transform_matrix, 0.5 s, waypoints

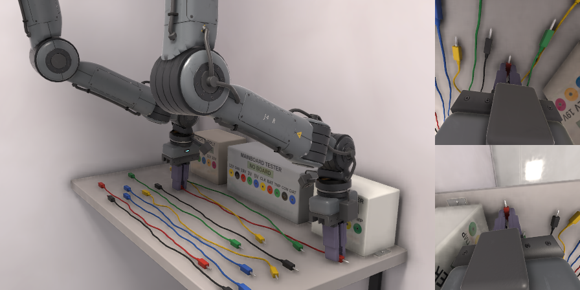R 299 -377 15, 0 -10 -99, -98 20 -2, 10. L 404 151 14, 2 10 -100, 98 -18 0, 10. Base. Camera -576 -779 476, 75 61 -25, 63 -78 1
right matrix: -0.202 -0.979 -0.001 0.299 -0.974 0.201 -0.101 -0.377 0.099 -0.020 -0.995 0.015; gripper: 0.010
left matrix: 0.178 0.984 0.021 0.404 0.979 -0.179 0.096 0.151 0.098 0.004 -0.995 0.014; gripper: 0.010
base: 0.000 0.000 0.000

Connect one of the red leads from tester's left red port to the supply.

right matrix: -0.203 -0.979 -0.001 0.291 -0.974 0.202 -0.101 -0.364 0.099 -0.020 -0.995 0.081; gripper: 0.000
left matrix: 0.271 0.962 0.026 0.402 0.957 -0.272 0.100 0.138 0.103 -0.002 -0.995 0.059; gripper: 0.000
